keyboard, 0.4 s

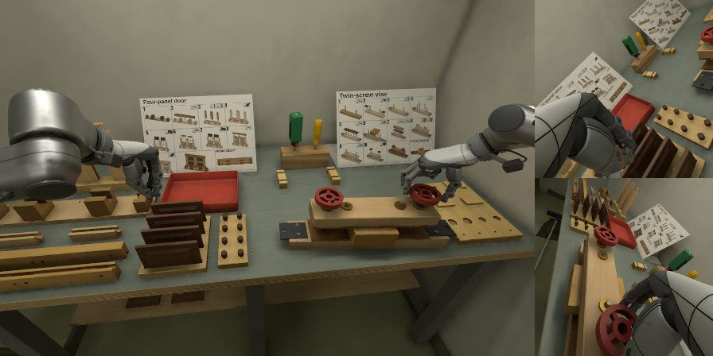R 409 440 510, 2 100 0, -86 2 51, 68, tips 12 8 134, 26 93 136, 7 92 136, -11 43 71. L -252 362 425, 0 100 0, -32 0 -95, 0, tips 18 -45 134, 26 -55 135, 6 -53 135, -11 -45 65. Base. Head -1 37. Camera 1416, 0 61 79, 100 0 0

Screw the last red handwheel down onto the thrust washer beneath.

R> e39 x18 thumb 1 9 0 index 0 -5 0 middle 0 -5 -1 ring 0 0 -4
